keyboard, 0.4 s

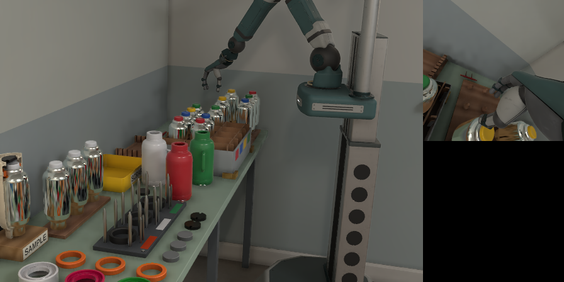R 18 451 2461, -2 100 1, -76 -2 65, 52, tips 16 13 124, 24 80 126, 6 80 125. Base. Camera 689, 1 27 96, 100 -4 0

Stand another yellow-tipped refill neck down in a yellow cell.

> d41 r1 w82 e9 x1
